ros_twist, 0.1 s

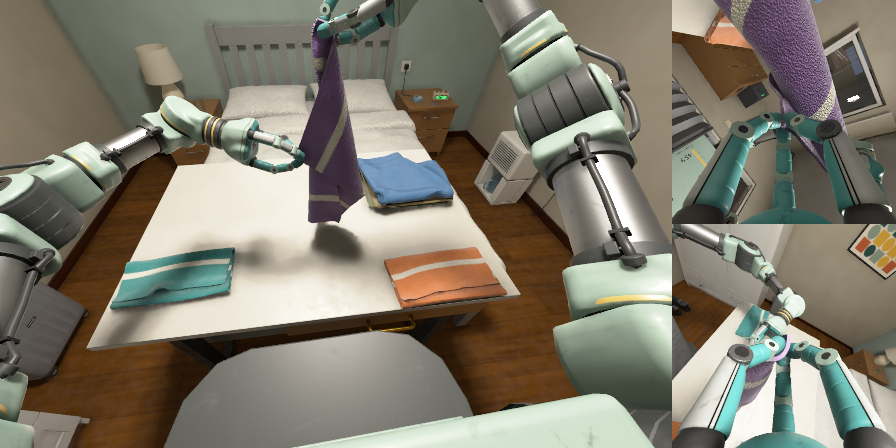R 593 -64 1345, -5 91 -40, 100 3 -4, 0, tips 0 -7 147, 0 8 144, -7 3 148. L 568 6 1135, -25 -93 -26, 96 -26 2, 0, tips 0 8 147, 6 -5 147, -7 -5 148. Base. Head -8 48. Camera 106 -11 1432, 66 -9 -75, -14 -99 0

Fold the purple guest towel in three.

right_twist: {linear: {x: 0.000, y: 0.000, z: 0.000}, angular: {x: 0.00, y: 0.00, z: 0.00}}
right_gripper: {position: 0.042}
right_thumb: {thumb_x: 0.000, thumb_y: 0.000, thumb_z: 0.000}
right_index: {index_x: 0.000, index_y: 0.000, index_z: 0.000}
right_middle: {middle_x: 0.000, middle_y: 0.000, middle_z: 0.000}
left_twist: {linear: {x: 0.000, y: 0.000, z: 0.000}, angular: {x: 0.00, y: 0.00, z: 0.00}}
left_gripper: {position: 0.041}
left_thumb: {thumb_x: 0.000, thumb_y: 0.000, thumb_z: 0.000}
left_index: {index_x: 0.000, index_y: 0.000, index_z: 0.000}
left_middle: {middle_x: 0.000, middle_y: 0.000, middle_z: 0.000}
cmd_vel: {linear: {x: 0.000, y: 0.000}, angular: {z: 0.00}}
head: {pan: 0.00, tilt: 0.00}
